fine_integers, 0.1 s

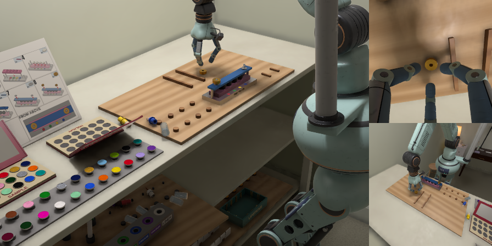R 521 -77 71, 0 0 -100, 68 74 0, 37, tips 0 -27 147, 23 13 146, -23 13 147. Base. Camera -527 1275 779, 56 -66 -50, -77 -64 -1
52095,-7655,7077,-11397,-29265,13,3696,0,-2680,14683,2273,1327,14630,-2284,1308,14653,0,0,0

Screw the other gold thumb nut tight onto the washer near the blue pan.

52096,-7656,6877,-11424,-29265,16,3703,0,-2705,14690,2303,1349,14641,-2288,1316,14665,4,-3,0
